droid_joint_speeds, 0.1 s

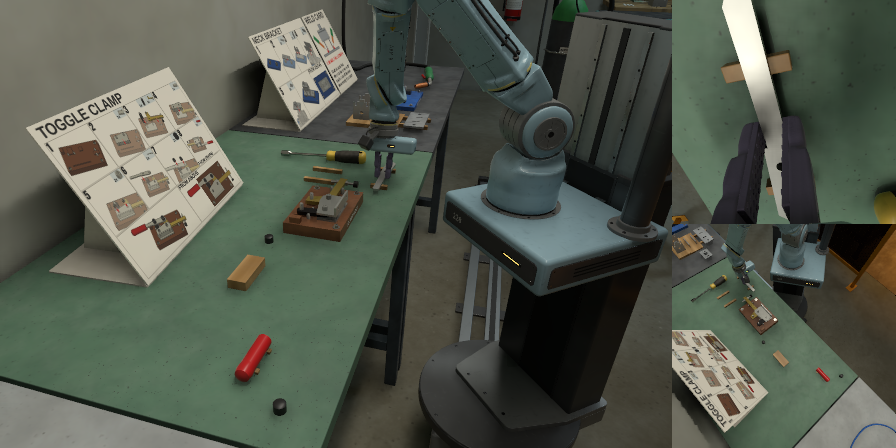R joints 15 37 -46 140 58 44 -2, 285 -233 873, 10 13 -99, 77 -64 0, 13. Torso joints 523. Base. Camera 823 767 1363, -34 -80 -49, -92 39 1

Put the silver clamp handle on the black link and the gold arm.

[-0.08, -0.11, -0.11, 0.00, -0.20, 0.04, 0.16, 1.00, 0.001, 0.000, 0.000, 0.00]
